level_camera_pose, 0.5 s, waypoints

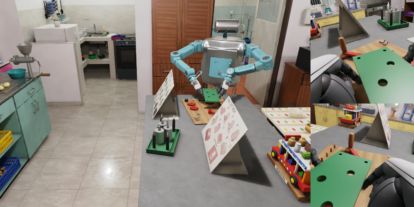R 389 767 1878, 52 85 -5, -9 -1 -100, 41, tips 12 8 124, 13 86 125, 6 44 72. L 508 768 1871, -52 85 1, 3 1 100, 45, tips 11 -6 124, 13 -88 125, 6 -44 69. Base. Camera 854, 0 41 91, 100 1 0
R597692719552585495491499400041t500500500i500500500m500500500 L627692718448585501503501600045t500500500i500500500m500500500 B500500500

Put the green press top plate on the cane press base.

R610680723549584478462499408045t504498501i503502501m500500498 L635680713451585516534502594047t504501501i503499501m500500503
